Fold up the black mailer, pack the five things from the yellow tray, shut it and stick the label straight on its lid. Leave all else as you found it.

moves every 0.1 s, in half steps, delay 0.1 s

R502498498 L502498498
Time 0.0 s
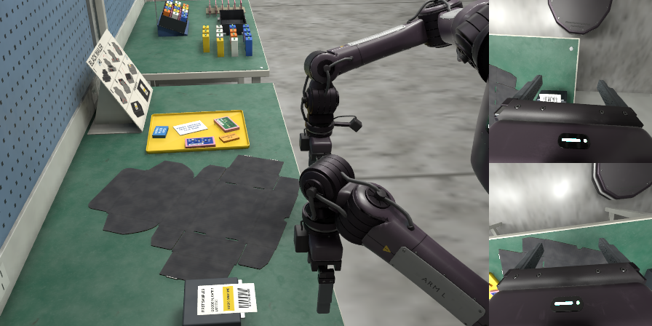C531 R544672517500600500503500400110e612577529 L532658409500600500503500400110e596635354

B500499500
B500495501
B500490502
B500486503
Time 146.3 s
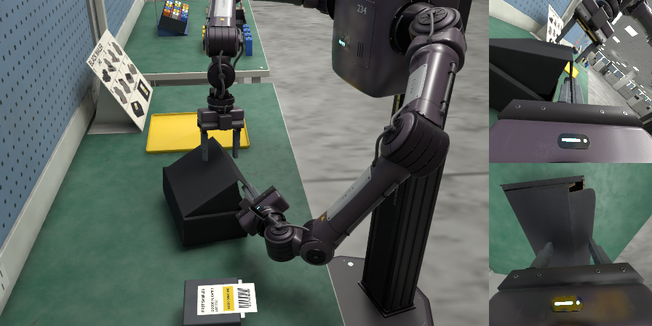C531 R483664526496598480594510533070e487572610 L500668502467500594578443527002e575604439

R502518504
hold
hold
R503504508502500498500
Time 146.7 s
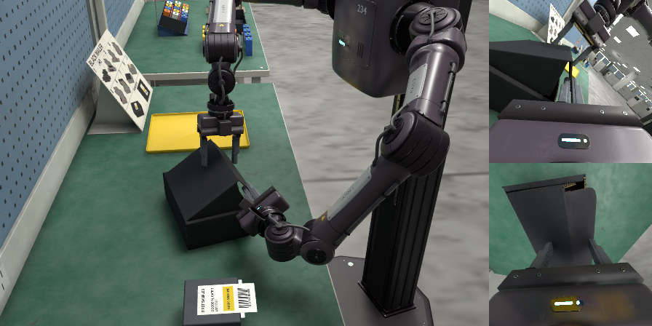C531 R482666525495598479594512533071e487573610 L500668502466501594577442528003e575604439

L502494502500502504510
R504506506 L502494502500502504507
hold
hold
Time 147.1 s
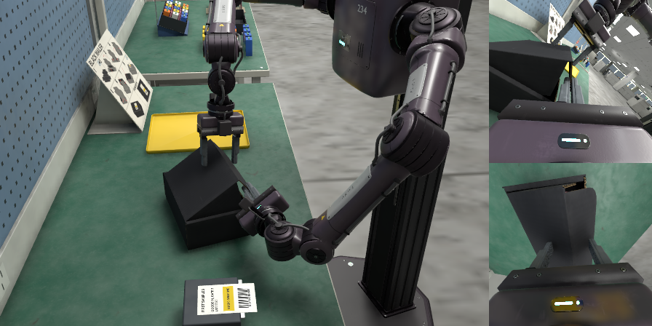C531 R482667526495598480594511533071e487573610 L500668502467501594577443528010e575603439

R502502504500500500497 L502498502
hold
L502498500
L512498473
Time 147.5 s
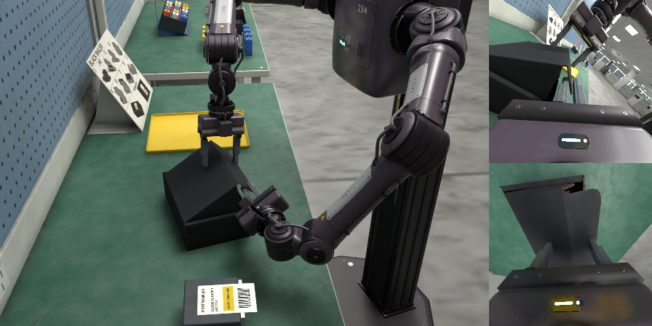C531 R483667526496598480594511533072e487573610 L500667502467500594578444527009e575604439

L522498439500498498540
R500502506502500500500 L503488422489492485540
L469476426476482468540e520416467
R500500504 L433474450471478458540e508408474
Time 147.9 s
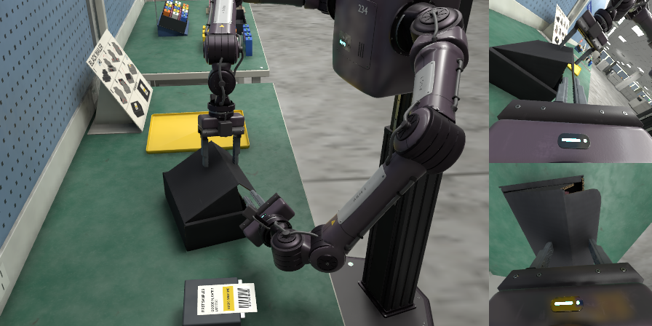C531 R483667526496598481594510533070e487573609 L500666488463509592572439535017e579600437

L412480472467476454540e489428491
L400486492465476454540e466446504
L401494506465478454531e439452518
L407500518465478454500
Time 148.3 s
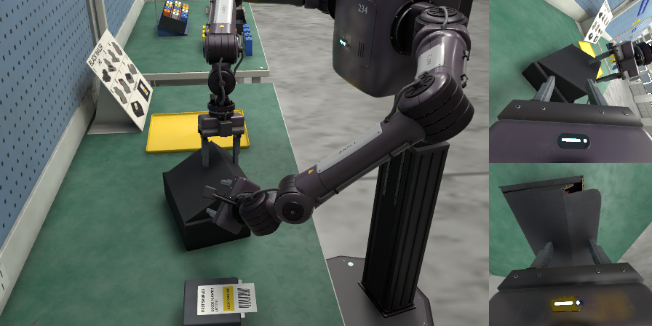C531 R483667526496598481594510533070e487573609 L480662483457544579540431561069e578583433

L410506526465476456500
L419514537465476458500
L429520548465476458500
L440526554463476456500
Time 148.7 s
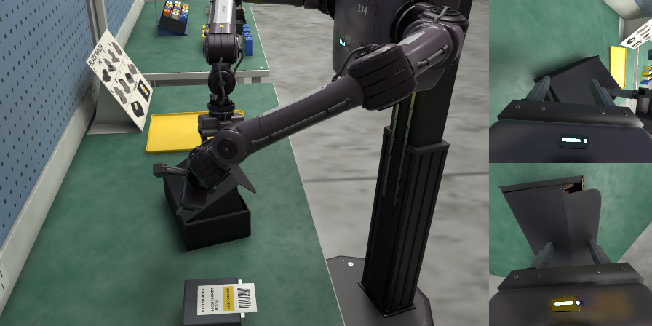C531 R483667526496598481594510533070e487573609 L461665489465576556505442582080e557574443

L450532557463476458500
L466536554466478462500
L485540547470480466500
L494544538476484470500e447562643
